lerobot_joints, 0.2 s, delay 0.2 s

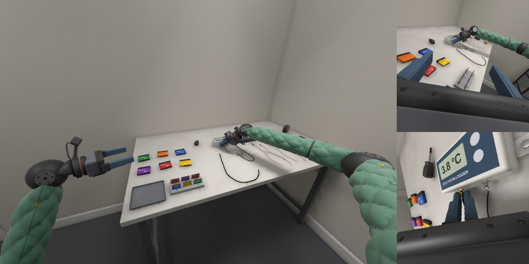R joints 77 59 -80 85 -70 46 20, 941 -385 38, 45 58 -68, 6 -78 -63, 7. L joints 22 25 0 133 -99 67 -10, 644 150 227, 44 -90 -8, -88 -44 14, 110. Torso joints 529. Camera 149 -23 523, 89 -21 -41, -23 -97 0
{"right_j1.pos": 76.5, "right_j2.pos": 58.8, "right_j3.pos": -80.4, "right_j4.pos": 84.8, "right_j5.pos": -70.0, "right_j6.pos": 46.1, "right_j7.pos": 20.4, "right_grip.pos": 7, "left_j1.pos": 22.2, "left_j2.pos": 25.1, "left_j3.pos": -0.3, "left_j4.pos": 132.8, "left_j5.pos": -98.6, "left_j6.pos": 67.1, "left_j7.pos": -9.6, "left_grip.pos": 100, "t1.pos": 529.3}

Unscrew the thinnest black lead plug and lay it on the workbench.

{"right_j1.pos": 88.1, "right_j2.pos": 55.9, "right_j3.pos": -93.1, "right_j4.pos": 90.9, "right_j5.pos": -102.2, "right_j6.pos": 55.8, "right_j7.pos": 36.2, "right_grip.pos": 0, "left_j1.pos": 22.5, "left_j2.pos": 25.1, "left_j3.pos": -0.4, "left_j4.pos": 132.8, "left_j5.pos": -98.7, "left_j6.pos": 67.2, "left_j7.pos": -9.3, "left_grip.pos": 100, "t1.pos": 527.3}
